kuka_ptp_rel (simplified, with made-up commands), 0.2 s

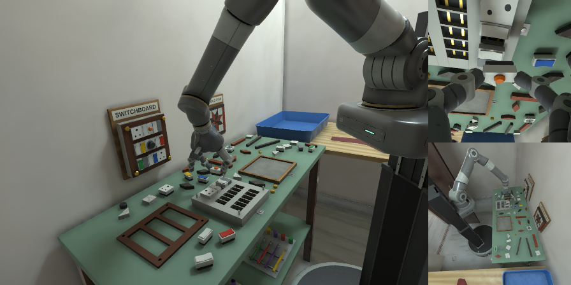R joints -25 53 -40 104 6 48 -1, 551 -145 934, -16 -31 -94, 86 -51 2, 39, tips 0 -32 175, 30 96 176, 0 30 177, -30 101 174. Torso joints 870. Base. Camera 532 602 1291, 2 -94 -33, -100 0 -8

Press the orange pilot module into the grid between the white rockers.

PTP_REL {A1 -2.06, A2 2.79, A3 -0.81, A4 -1.43, A5 0.90, A6 2.34, A7 5.33}
GRIP(24.8)
